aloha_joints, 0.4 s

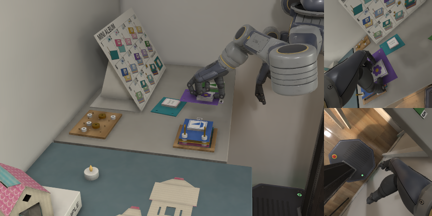R joints 2 -45 -4 143 2 -101 0, 102 -169 762, -65 4 -76, 76 7 -64, 96, tips 15 -12 123, 21 106 124, 4 106 125, -13 107 122, -28 104 102. L joints 72 88 -102 140 44 -71 74, 355 193 888, 0 0 -100, -100 6 0, 28, tips 16 -18 107, 16 -78 108, 6 -45 63, -10 -42 56, -22 -42 51. Torso joints 508. Base. Camera 273 1249 1401, 19 -87 -46, -98 -21 0
[1.253, 1.539, -1.777, 2.450, 0.769, -1.232, 1.288, 0.30, 0.016, -0.018, 0.107, 0.016, -0.078, 0.108, 0.006, -0.045, 0.063, -0.010, -0.042, 0.056, -0.022, -0.042, 0.051, 0.032, -0.781, -0.073, 2.490, 0.030, -1.766, -0.004, 1.00, 0.015, -0.012, 0.123, 0.021, 0.106, 0.124, 0.004, 0.106, 0.125, -0.013, 0.107, 0.122, -0.028, 0.104, 0.102, 0.508, 0.000, 0.000, 0.000]

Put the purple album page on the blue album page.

[1.129, 1.481, -1.758, 2.442, 0.722, -1.530, 1.597, 0.14, 0.016, -0.025, 0.105, 0.017, -0.069, 0.106, 0.006, -0.045, 0.063, -0.010, -0.042, 0.057, -0.021, -0.042, 0.052, 0.032, -0.782, -0.073, 2.488, 0.030, -1.763, -0.005, 1.00, 0.015, -0.012, 0.123, 0.021, 0.106, 0.124, 0.004, 0.106, 0.125, -0.013, 0.107, 0.122, -0.028, 0.104, 0.102, 0.509, 0.000, 0.000, 0.000]
